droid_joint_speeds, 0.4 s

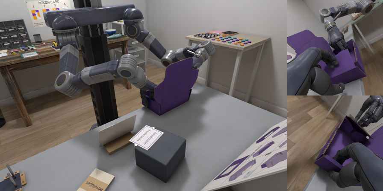R joints 19 67 -56 65 82 -88 -56, 544 -43 26, 2 -4 -100, -4 100 -4, 3, tips 16 37 123, 24 56 124, 7 55 123, -10 43 54, -22 42 51. L joints 38 52 -36 67 96 -92 -66, 544 166 71, 7 -50 -87, -17 85 -50, 45, tips 15 -18 125, 24 -78 126, 6 -76 125, -10 -41 66, -22 -39 60. Torso joints 445. Base. Camera 1104 -466 473, -71 50 -50, 60 80 -5

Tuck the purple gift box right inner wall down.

[0.00, 0.00, 0.00, 0.00, 0.00, 0.00, 0.00, 1.00, 0.000, 0.000, 0.000, 0.000, 0.000, 0.000, 0.000, 0.000, 0.000, 0.000, 0.000, 0.000, 0.000, 0.000, 0.000, -0.09, -0.04, -0.03, 0.10, -0.08, 0.09, 0.05, 0.53, 0.000, 0.000, 0.000, 0.000, 0.003, -0.001, 0.000, 0.000, 0.000, 0.000, 0.000, 0.000, 0.000, 0.000, 0.000, 0.000, 0.000, 0.000, 0.000]
